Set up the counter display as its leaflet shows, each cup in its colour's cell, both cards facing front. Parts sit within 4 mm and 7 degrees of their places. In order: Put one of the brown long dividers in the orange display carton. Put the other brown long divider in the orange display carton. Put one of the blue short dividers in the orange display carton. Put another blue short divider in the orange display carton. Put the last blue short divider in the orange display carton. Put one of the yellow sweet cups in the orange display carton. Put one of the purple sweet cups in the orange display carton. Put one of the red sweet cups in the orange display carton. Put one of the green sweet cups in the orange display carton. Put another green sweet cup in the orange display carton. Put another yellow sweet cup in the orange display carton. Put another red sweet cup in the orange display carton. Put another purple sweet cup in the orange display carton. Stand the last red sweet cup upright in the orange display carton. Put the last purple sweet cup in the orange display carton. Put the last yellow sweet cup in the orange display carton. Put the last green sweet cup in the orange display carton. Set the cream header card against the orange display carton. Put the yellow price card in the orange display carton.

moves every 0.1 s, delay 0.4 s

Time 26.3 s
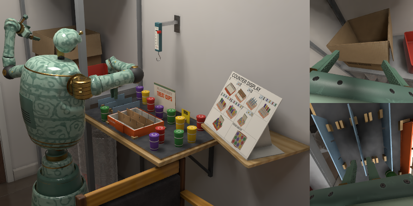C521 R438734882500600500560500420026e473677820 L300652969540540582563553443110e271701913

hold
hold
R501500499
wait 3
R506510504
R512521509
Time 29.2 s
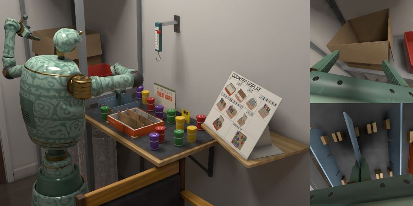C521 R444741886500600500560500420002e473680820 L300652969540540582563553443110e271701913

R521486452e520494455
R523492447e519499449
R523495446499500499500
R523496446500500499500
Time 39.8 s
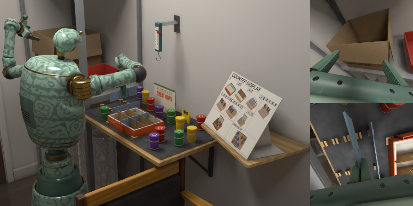C521 R455728875501600502560501420002e481673804 L300652969540540582563553443110e271701913

R503494443499501500500
R502500448
R501510465499500500500
R501519482
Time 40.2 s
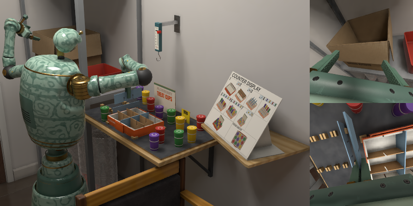C521 R461724852502600502561500421002e485670781 L300652969540540582563553443110e271701913

R500515494
hold
hold
hold
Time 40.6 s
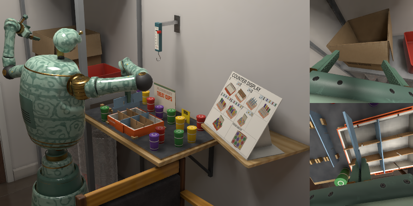C521 R461725834502600502560500420002e485672766 L300652969540540582563553443110e271701913

R500507500
R500514500
R500514499
R500510499
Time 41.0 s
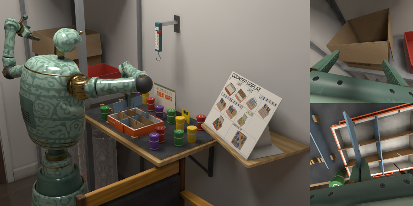C521 R461728833502600501560500420002e485673765 L300652969540540582563553443110e271701913

R500508500
R499507500
R499507500
R500507499
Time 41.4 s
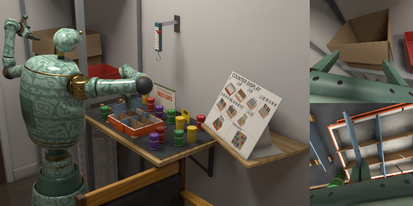C521 R462733833502600501560500420002e485675765 L300652969540540582563553443110e271701913

R500506499
R500505500
R499503500
R499502499
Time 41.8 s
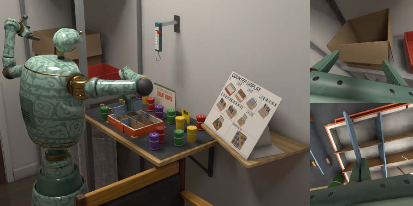C521 R461736833502600501560500420002e486677766 L300652969540540582563553443110e271701913

R499502499
R500504499
hold
hold
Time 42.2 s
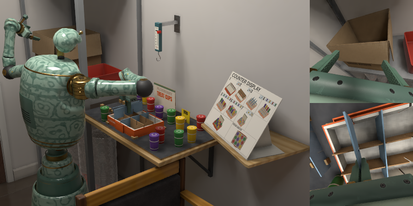C521 R461738833502600501560500420002e486678766 L300652969540540582563553443110e271701913

hold
hold
hold
R499499499
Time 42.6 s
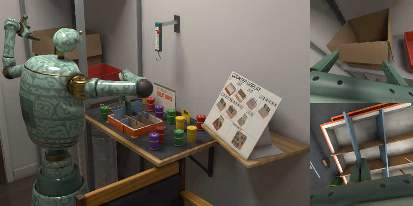C521 R461739833502600501560500420002e486678766 L300652969540540582563553443110e271701913

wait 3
R499508499499500502500
R499517499
R499522499499500502500
R499520499
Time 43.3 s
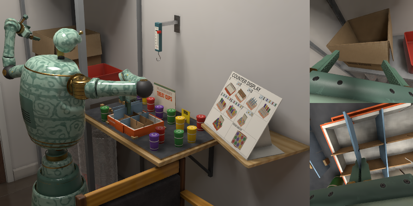C521 R461739833503600502560500420002e486678766 L300652969540540582563553443110e271701913

R499514499
R499508499
hold
R499501499500500500513
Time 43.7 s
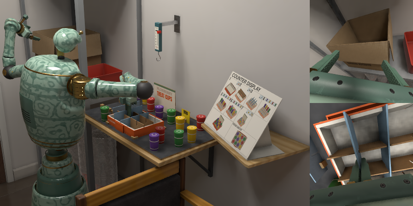C521 R462746833500600500560500420002e486682766 L300652969540540582563553443110e271701913

hold
hold
hold
R500497500e500502500
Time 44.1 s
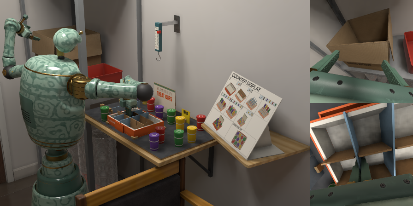C521 R462749833500600500560500420002e486683766 L300652969540540582563553443110e271701913

R500483500e500495499
R500469500
R500461502
R497463507500500500511
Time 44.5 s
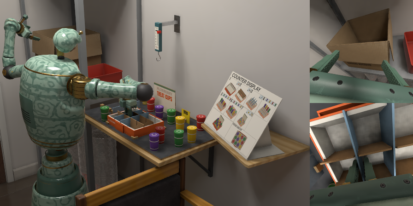C521 R461749833500600500560500420015e486684766 L300652969540540582563553443110e271701913

R491475524
R485490542499500500500
R481500552
R480504553
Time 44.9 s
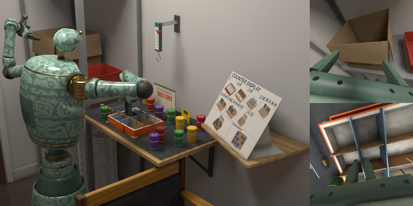C521 R461736833500600501560500420015e486677767 L300652969540540582563553443110e271701913

R482506548
R485505539
R491503523
hold
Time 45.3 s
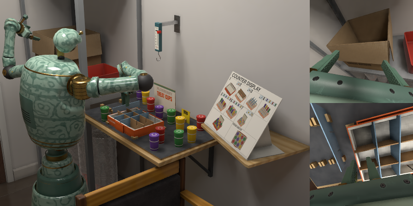C521 R455732851500600499560499420026e485675790 L300652969540540582563553443110e271701913

hold
hold
R508512505
R514523510
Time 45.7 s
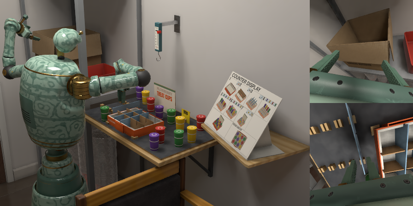C521 R450734865500600499560499420026e482676801 L300652969540540582563553443110e271701913

R514530510
R511530508e499521503
R507524505
R505517503
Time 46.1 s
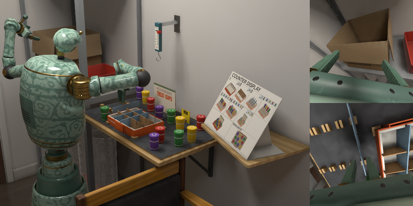C521 R452737866500600500560500420026e482679802 L299652969540540582563553443110e271701913

R502510501
hold
R500501500
hold
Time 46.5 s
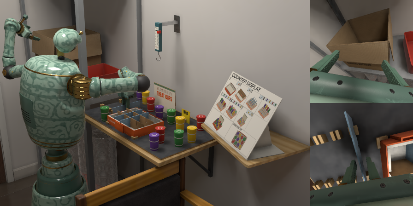C521 R456748869500600499560500420026e481685803 L300652969540540582563553443110e271701913

hold
R500499500500500500474
hold
hold
hold
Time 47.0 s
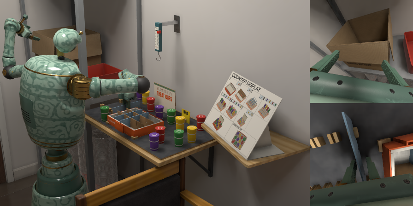C521 R457750869500600500560500420026e481686803 L300652969540540582563553443110e271701913

R500497499
R500484499
R500469499
R501462497
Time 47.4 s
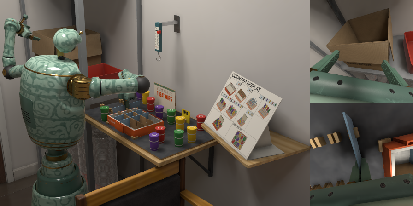C521 R457750869500600499560500420002e481686803 L300652969540540582563553443110e271701913

R502461494
R506463485
R510468475
R515478462500500500500
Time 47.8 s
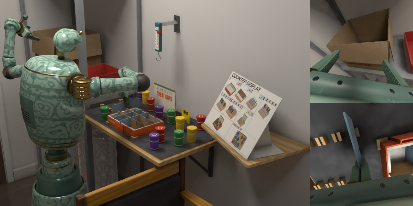C521 R457742869500600500560500420002e482680802 L300652969540540582563553443110e271701913

R519487453
R520494449e506500446
R521497448499500499500
R521499447
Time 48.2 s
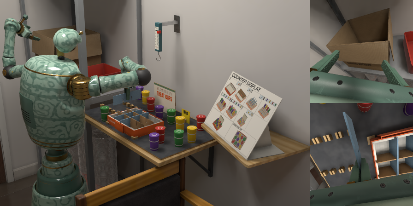C521 R460727861500600500560500420002e484671791 L300652969540540582563553443110e271701913

R521499447500500499500
R521499447
R521499447
R520502449
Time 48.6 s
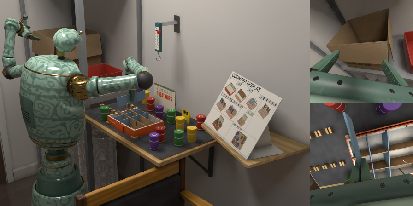C521 R468725840501600501560500420002e485671767 L300652969540540582563553443110e271701913

R518506455499500499500
R511509472
R504510489
R501507498
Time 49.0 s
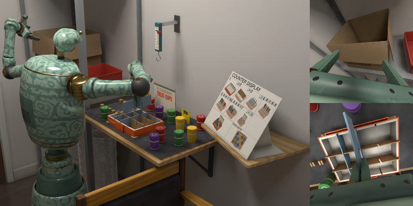C521 R477724818501600502560501420002e479673743 L300652969540540582563553443110e271701913

hold
hold
hold
R500508500
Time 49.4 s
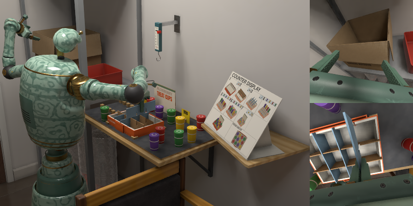C521 R480728808502600501560500420002e475675736 L300652969540540582563553443110e271701913

R500515501
R500515501
R499511500
R499508500501500500500
